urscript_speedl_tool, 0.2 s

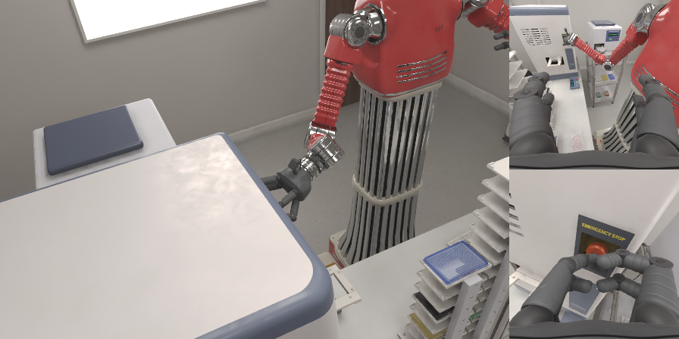R -49 753 783, -75 27 -61, -66 -23 71, 0, tips 0 0 147, 18 11 108, -18 11 108, -18 -12 108. L 696 576 1194, -94 29 -18, -18 1 98, 126, tips 18 74 147, 18 -74 147, -18 -74 147, -18 74 147. Camera 2047, -6 62 78, 100 9 0

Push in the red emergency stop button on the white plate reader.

speedl(in_tool([0.005, 0.007, 0.020, 0.00, 0.00, 0.00]), a=5) # right
rq_move(255) # right
set_thumb([0.000, 0.000, 0.000]) # right
set_index([0.000, 0.000, 0.000]) # right
set_middle([0.000, 0.000, 0.000]) # right
set_ring([0.000, 0.000, 0.000]) # right
speedl(in_tool([0.000, 0.000, 0.000, 0.00, 0.00, 0.00]), a=5) # left
rq_move(0) # left
set_thumb([0.000, 0.000, 0.000]) # left
set_index([0.000, 0.000, 0.000]) # left
set_middle([0.000, 0.000, 0.000]) # left
set_ring([0.000, 0.000, 0.000]) # left
